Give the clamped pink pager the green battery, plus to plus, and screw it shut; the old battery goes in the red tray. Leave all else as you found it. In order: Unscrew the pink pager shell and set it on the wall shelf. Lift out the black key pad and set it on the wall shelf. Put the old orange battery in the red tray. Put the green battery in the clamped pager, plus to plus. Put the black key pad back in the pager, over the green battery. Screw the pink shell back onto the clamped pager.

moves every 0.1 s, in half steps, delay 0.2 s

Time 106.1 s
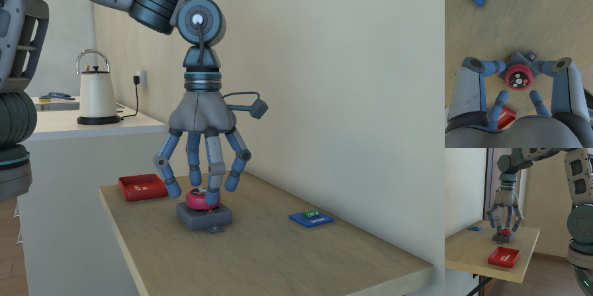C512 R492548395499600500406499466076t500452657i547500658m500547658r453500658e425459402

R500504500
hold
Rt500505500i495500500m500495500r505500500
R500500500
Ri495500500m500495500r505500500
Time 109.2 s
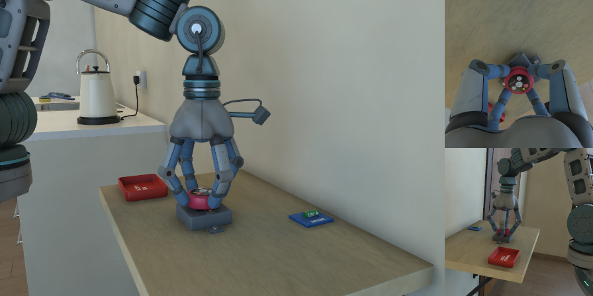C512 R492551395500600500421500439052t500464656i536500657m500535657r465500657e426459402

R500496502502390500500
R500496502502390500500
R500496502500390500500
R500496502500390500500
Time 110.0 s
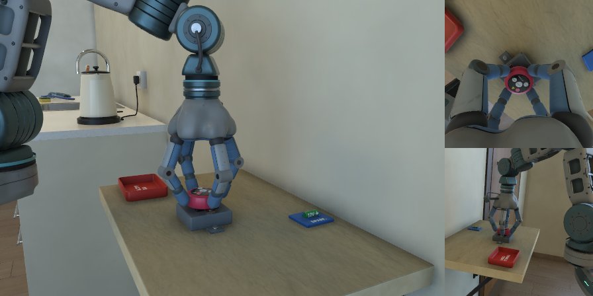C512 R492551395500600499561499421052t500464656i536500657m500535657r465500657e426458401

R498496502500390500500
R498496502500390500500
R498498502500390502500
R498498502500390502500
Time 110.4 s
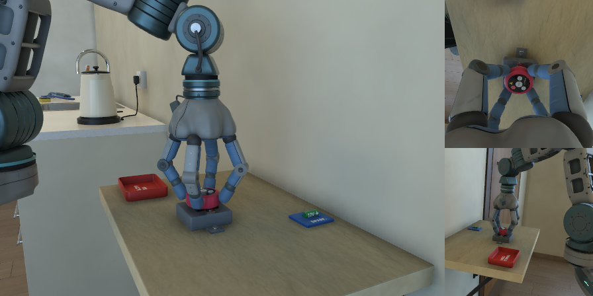C512 R492551395501600500599499488052t500464656i536500657m500535657r465500657e425458401

R498496502500390502500
R498496502500392500500
R498498502500392500500
R498498502498390500500
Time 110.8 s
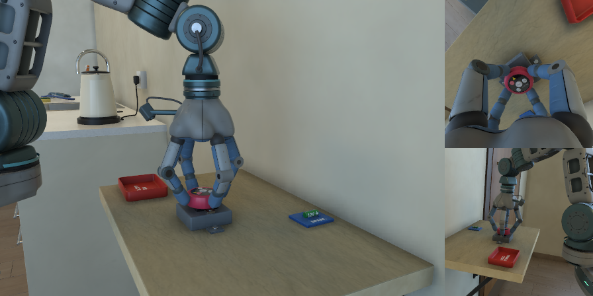C512 R493551395500600500578500563052t500464656i536500657m500535657r465500657e426457400

R498498502498390500500
R498498500500390500500e498502502
R498498500500390502500
R498498500498392500500
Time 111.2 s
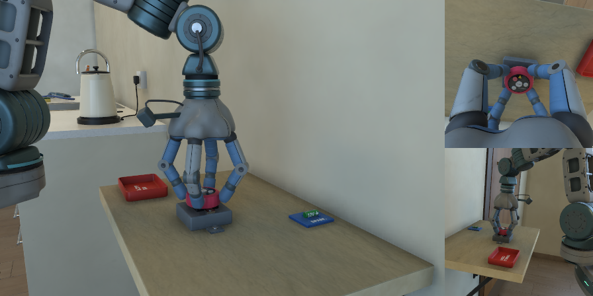C512 R493550395501600500510500599052t500464656i536500657m500535657r465500657e426456400

R498498500498392500500
R498498500500394498500
R498498500500412500500
R498498500500436500500
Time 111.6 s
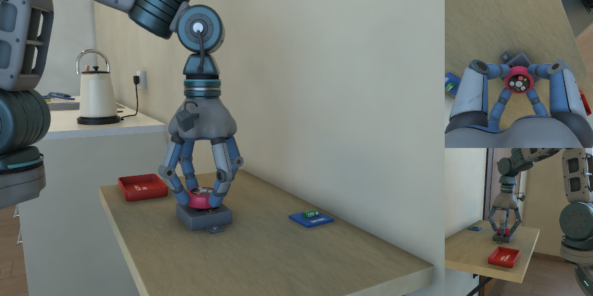C512 R492550396500600500445500583052t500464656i536500657m500535657r465500657e426457400

R498498500500466500500
hold
R500498500500498500500
hold
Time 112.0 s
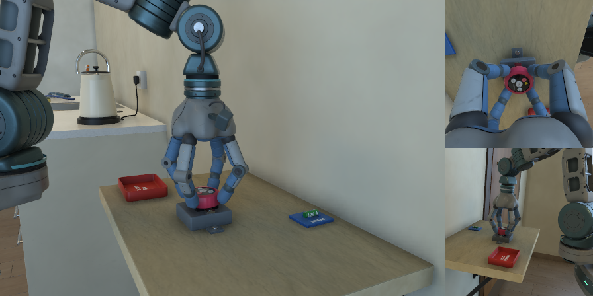C512 R492550396500600500408500539052t500464656i536500657m500535657r465500657e426456399

hold
R498498500500504498500t500509497i484500495m500484494r516500494
R498498500500508498500t500499500i499500500m500499500r499500500
R500498500500514500500t500498500i502500500m500502500r498500500
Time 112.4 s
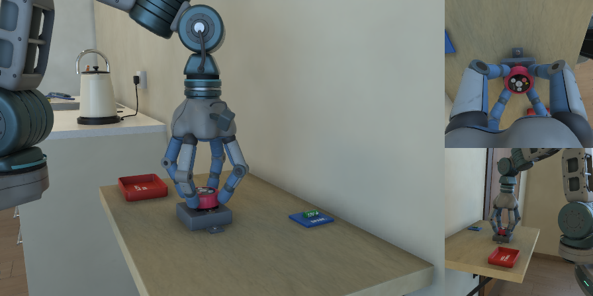C512 R492550396499600500407499538052t500464656i536500657m500535657r465500657e427456399

R500498500500522500500t500496500i504500500m500504500r496500500
R500498500500542500500t500494500i506500500m500508500r493500500
R500498500500566500500t500493501i506500500m500508500r493500500
R500500500500586500500t500497501m500505500
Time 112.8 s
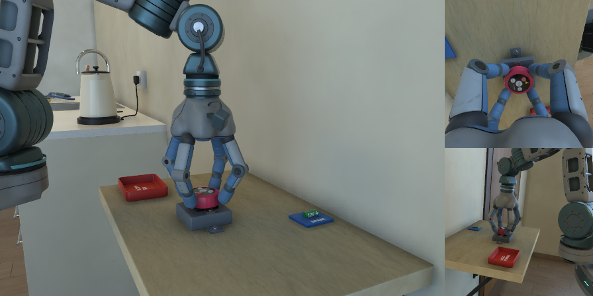C512 R492550396500600500410500545057t500462657i538500657m500537657r463500657e426456399

R500500500500596500500i502500500
R500500500500602500500
R500500500500604500500
R500500500500604500500
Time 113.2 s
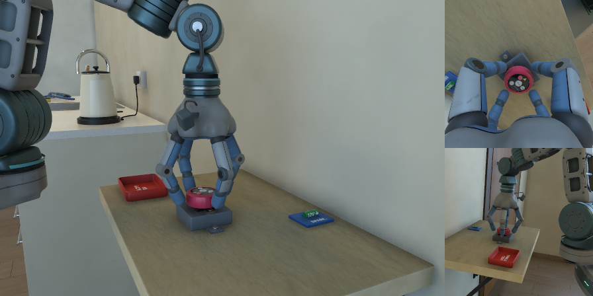C512 R492550396500600500443500582070t500455657i544500657m500544657r456500657e426456399

R500500500500604500500t500499500
R500500500500604500500
R500500500500604500500
R500500500500604500500
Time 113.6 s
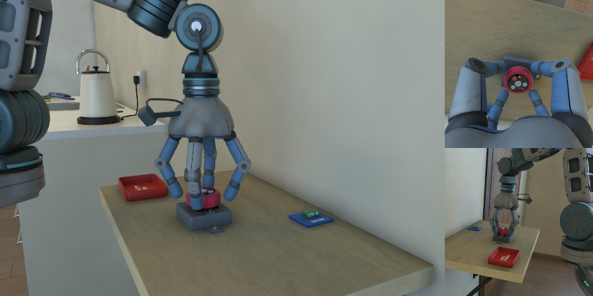C512 R492550396500600500515500599069t500456657i544500657m500544657r455500657e426457400

R500500500500604500500
R500500500500602500500
R500500500500602500500
R500500500502604500500
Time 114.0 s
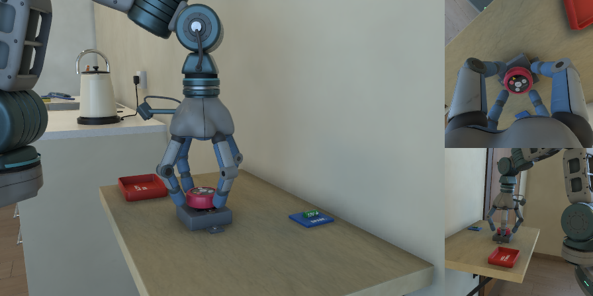C512 R492550396500600499584500554070t500455657i544500657m500544657r455500657e426457401

R500500500502604500500
R500500498500604500500e499508506
R500500500500604500500
R498500500500604500500
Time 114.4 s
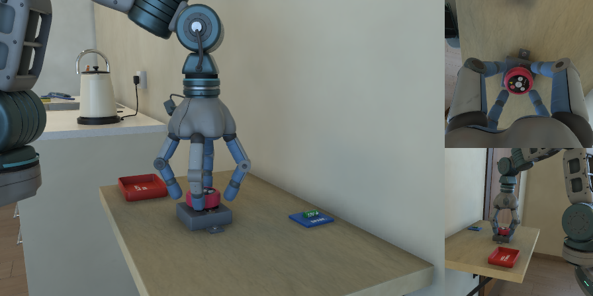C512 R492550396500600500598500482070t500455657i544500657m500544657r455500657e426457401

R502500498500604500500
R502500500500604500500
R500500502500604500500
R500500500500604500500
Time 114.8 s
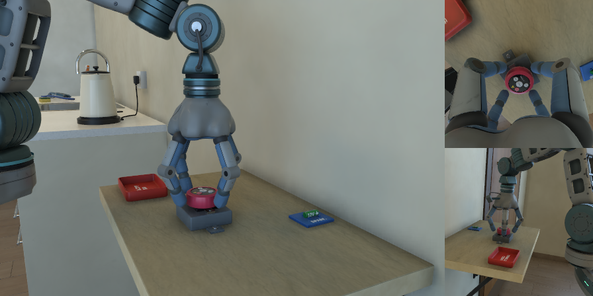C512 R492550395500600500559500419070t500455657i544500657m500544657r455500657e426458402

R500500498500600500500t500505500i495500500m500495500r505500500
R500500500500586500500
R500498500500566500500t500505500i495500500m500495500
R500500500500542498500t500505500i495500500m500495500r505500500
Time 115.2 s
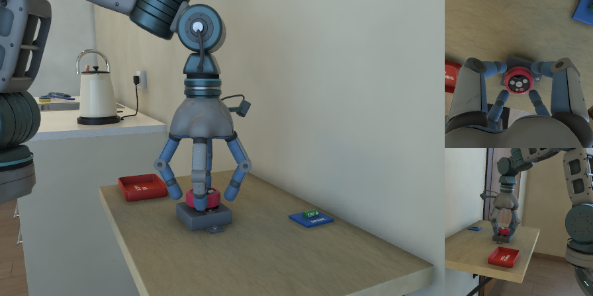C512 R492550395499600500489500401069t500456658i544500657m500544657r456500657e426459402

R500500500500522498500t500505500i495500500m500495500r505500500
R498500500500504500500t500505500i495500500m500495500
R500500500500486502500t500501500i501500500m500501500r505500500
R500500500500460500500t500505498i493500498m500493498r506500498
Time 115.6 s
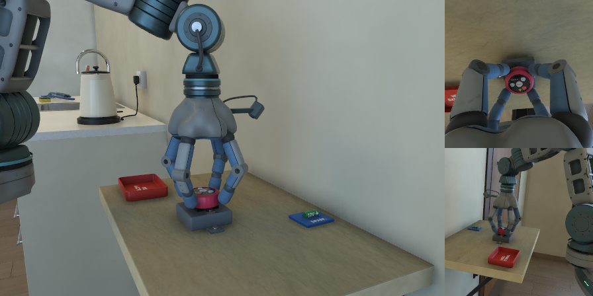C512 R492550396500600500456500410057t500462657i538500657m500538657r462500657e425459402

R500500500500436500500t500512495i481500493m500481493r518500493
R500500500500414500500t500519492i470500487m500470487r528500487
R500498500500400500500t500520492i469500486m500468486r530500487
R500498500500394500500m500469486r529500487
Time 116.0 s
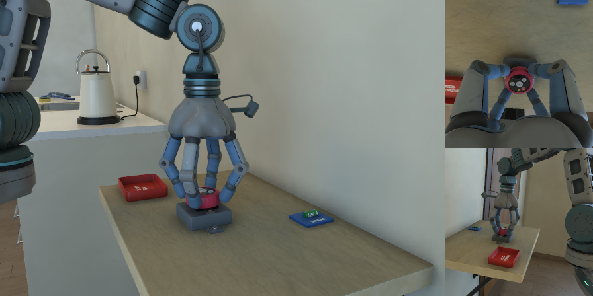C512 R492550396500600500473500404054t500464657i537500658m500538658r464500657e426458402

R500498500500394500500
R500498500500394500500e498502502
R500498500500394500500
R500498500500392500500
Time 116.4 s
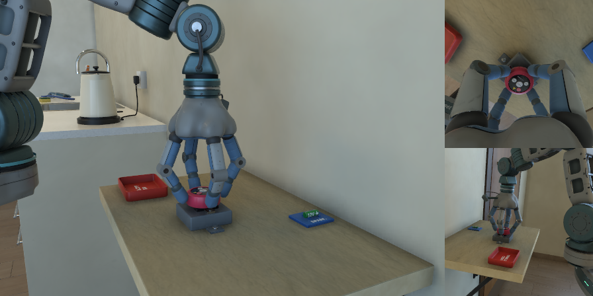C512 R492550396500600499543500410052t500465657i536500657m500536657r465500657e425458401

R500498500500392502500
R500498502500392500500
R500498502500394500500
R500498502500394500500
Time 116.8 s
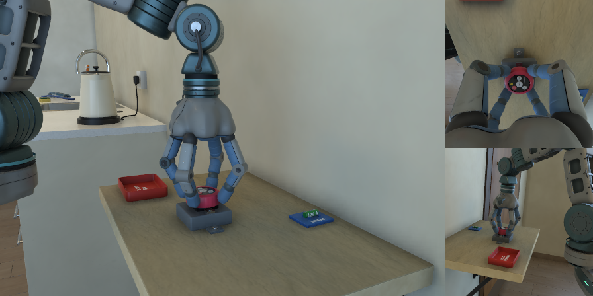C512 R492550395500600500594500465052t500465657i536500657m500536657r465500657e425458401

R500498502500392500500
R500498502500392500500
R500498502500392500500
R500498502500392500500
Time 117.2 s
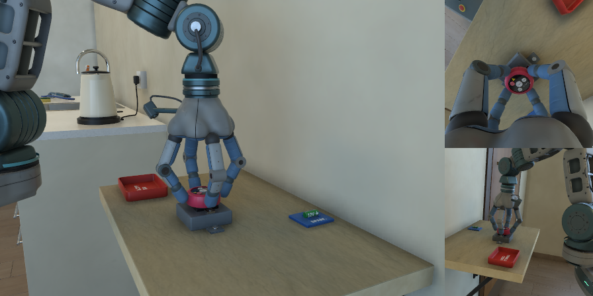C512 R492550395500600500591500540052t500465657i536500657m500536657r465500657e425457401

R500498502500394500500e501504504
R498498502500394500500
R499496504498392500500
R498496502498392500500
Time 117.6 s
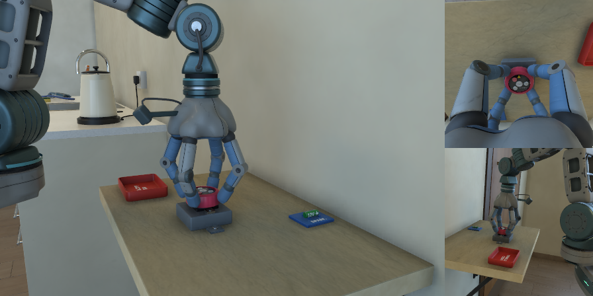C512 R492550395501600500536499593052t500465657i536500657m500536657r465500657e426457400

R498494502500392500500
R498494502500394500500
R498496502500396500500
R500498500500414500500
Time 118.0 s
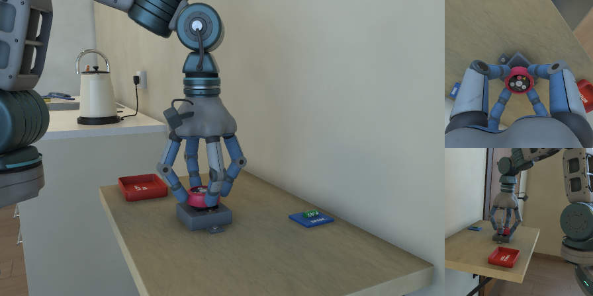C512 R492549395500600500452500588052t500465657i536500657m500536657r465500657e426457400

R500498500500436500500
R500498500500466500500
hold
hold
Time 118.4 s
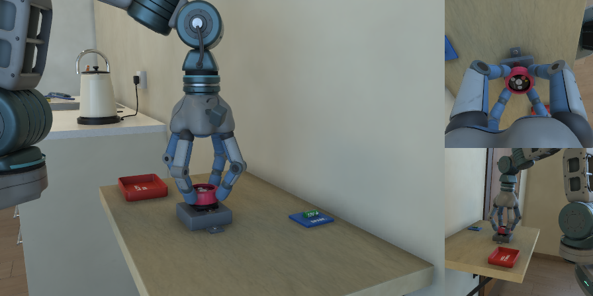C512 R492549396500600500412500547052t500465657i536500657m500536657r465500657e425456399

hold
R500500498500500500500
R500494500
R500484500
R498476500
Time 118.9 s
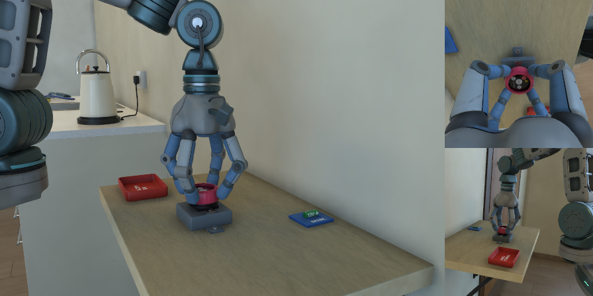C512 R492549396500600500408500538052t500465657i536500657m500536657r465500657e425456399

R494470501500502500500
R480474503500512500500
R460482506500526500500
R441494509500540502500
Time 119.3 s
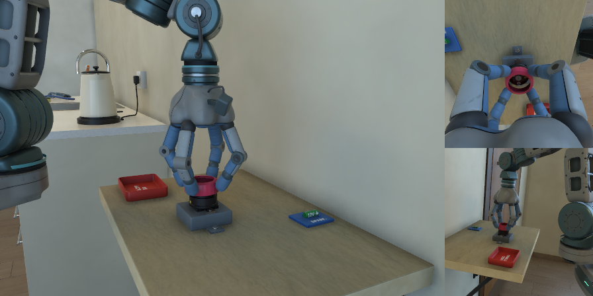C512 R492544396500600500408500539052t500466656i536500657m500536657r465500657e423455399

R427504511500550502500t500518493i470501487m501469486r529501486
R423518511500554500500
R425530513500556500500
R437542511500554502500
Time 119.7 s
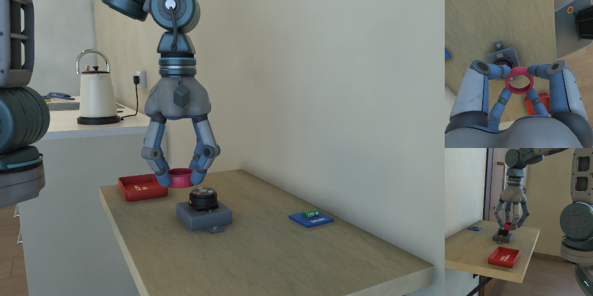C512 R481543397500600500421500561052t500466656i536500657m500536657r465500657e412454401

R453548507500548502500
R470546504500536502500i470501487m501469486r529501487
R486538502500522500500i470501487m501469486r529501487
R496530501498512500500i470501487m501469486r529501487
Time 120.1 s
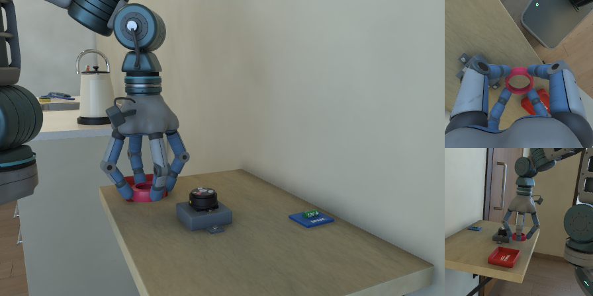C512 R467551399500600501450500587052t500466656i536500657m500536657r465500657e402454403

R500520500i470501487m501469486r529501487
R498512500500500500500t500509497i484501494m500484494r515501494
Rt500501500i499500500m500501500r499500500
Rt500498500i502500500m500502500r498500500
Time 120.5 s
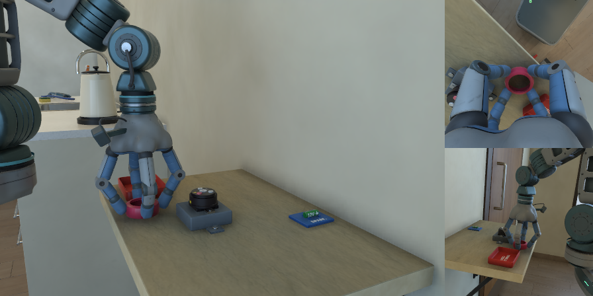C512 R465557400500600500460500592052t500466656i536500657m500536657r465500657e404454403

Rt500496500i504500500m500504500r497500500
R502500500t500493500i507500500m500506500r493500500
Rt500492500i507500500m500506500r493500500
Ri505500500m500504500
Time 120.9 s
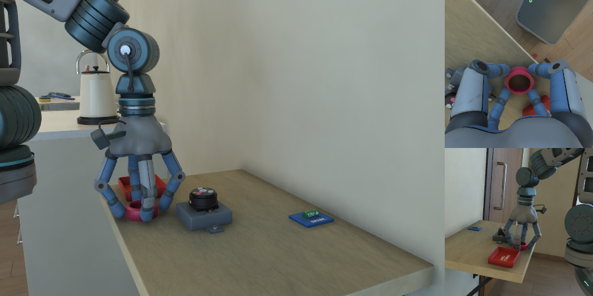C512 R465558400500600500460500592057t500463657i538500657m500539657r462500657e404454403

Ri502500500
hold
Rt500500501
hold
hold
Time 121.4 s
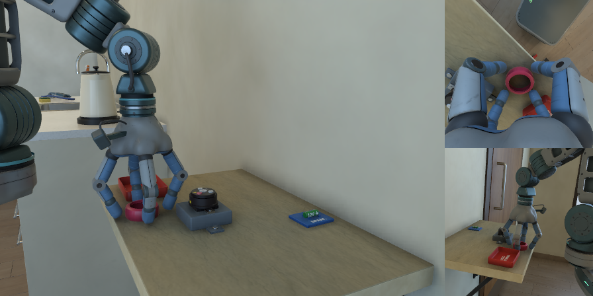C512 R465558400500600500460500592070t500455657i545500657m500545657r456500657e404454403

hold
R500488500t500501500i499500500m500499500
R500474500t500504499i494500499m500494499r505500499
R504458499500506500500t500501500i500500501m500499500r500500501
R512448498500516500500i500500501r500500501
R536442495500530500500i502500500
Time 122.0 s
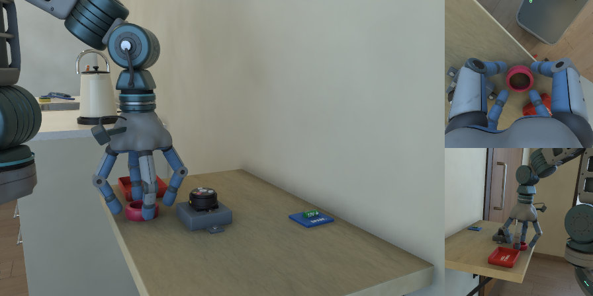C512 R465555400500600500460500592068t500456657i543500657m500543657r456500657e403454404

R559446489500544500500
R581462486500552502500
R593478486500554502500
R587498487500550500500
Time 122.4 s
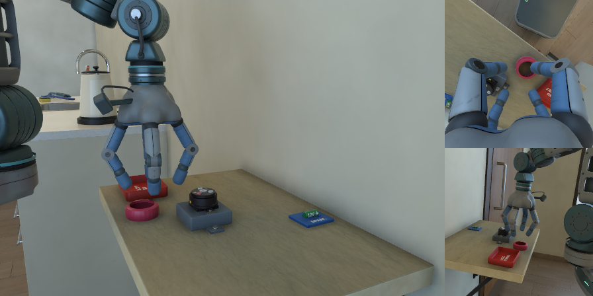C512 R472544399501600500479500598068t500457658i543500657m500543657r456500658e404454403

R571516489502540498500
R544528494502524498500
R522532497500512498500
R506530499
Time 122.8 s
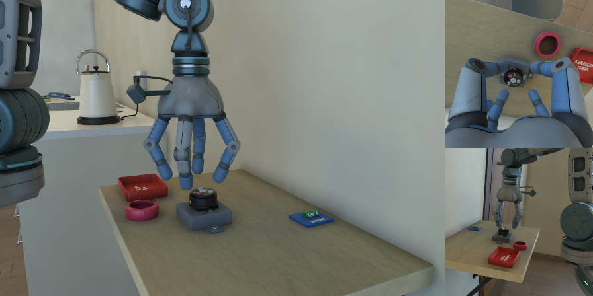C512 R488542396500600500512501599068t500457658i544500657m500543657r456500658e421455400

R500524500t500505499i496500500m500495500r506500499
R500514500t500505499
Rt500505500i496500500r506500500
Rt500504500i496500500m500495500r505500500
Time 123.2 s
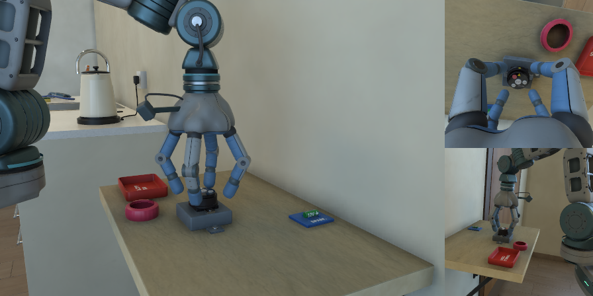C512 R492549396500600500520500598066t500457657i543500657m500543657r457500658e425456400

Rt500504500i496500500m500496500r504500500
Rt500504500i496500500m500496500r505500500
Rt500504500i496500500m500496500r505500500
Rt500504500i496500500m500496500r505500500
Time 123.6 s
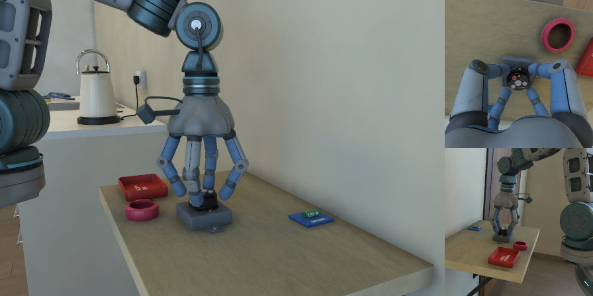C512 R492549396501600500520500598054t500464657i538500657m500536657r464500657e425456400

Rt500504500i496500500m500496500r505500500
Rt500499500i496500500m500496500r501500500
Ri496500500m500496500r499500500
Ri496500500m500501500
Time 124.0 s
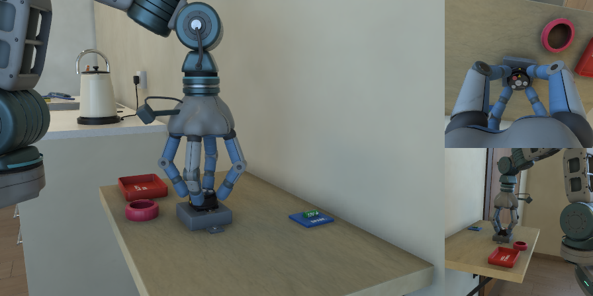C512 R492549396501600500520500598046t500468657i534500657m500533657r468500658e425456400

Rt500502500i499500500m500498499r504500499
Rt500506499i494500498m500492497r510500497
Rt500509497i488500495m500486495r516500494
Rt500510496i485500494m500485494r517500493
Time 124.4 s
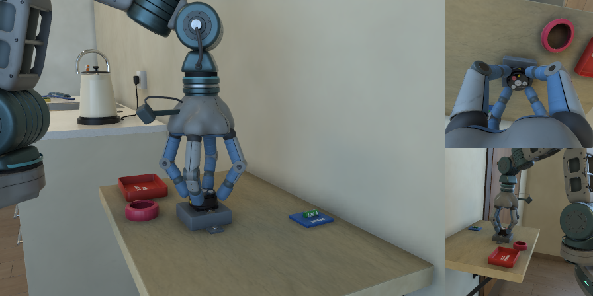C512 R492549396501600500520500598044t500467657i531500657m500531657r468500658e425456400

Rr516500494
Rt500506498i490500496m500489496r512500496
Rt500502499i495500498m500494498r507500498
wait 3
R500502500
R500504500
hold
hold
R500492500
R500480498
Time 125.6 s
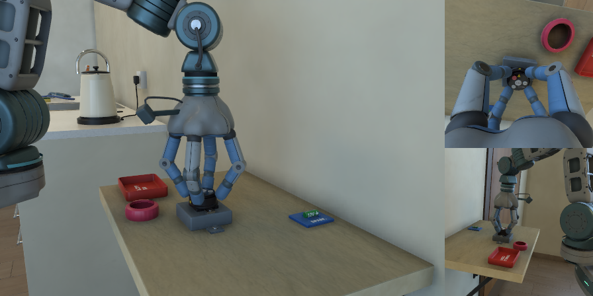C512 R492549396501600500520500598041t500468656i530500657m500529657r469500657e425456400

R497470492m501496499
R493464481t500502500i497500499m500497499r505500498
R485470454t500503500i497500499m500497499r504500499
R478482431t500500502i501500503m500501502r500500502
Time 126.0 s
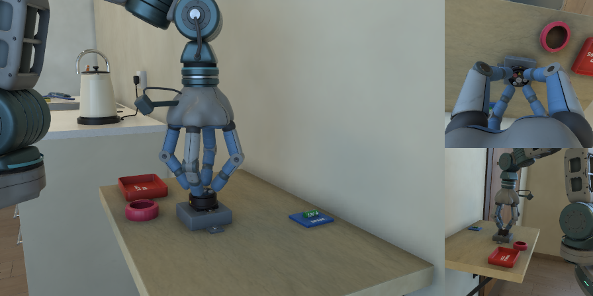C512 R492546395501600500520500598034t500471656i525500655m500524655r476500656e424456400

R482494448t500501502i501500503m500501503
R493500481t500502501i501500502m500500502r500500502
Rt500504500i497500501m500497501r502500501
R500500500500500500500t500505500i496500500m500496500r504500500
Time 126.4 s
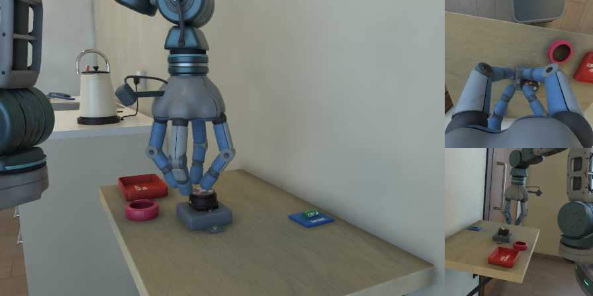C512 R488542384501600500520500598032t500472657i525500657m500524656r477500656e420455398

Rt500504500i495500500m500496500r504500500
Rt500504500i495500500m500495500r504500500
Rt500505500i495500500m500495500r504500500
Ri495500500m500495500r504500500
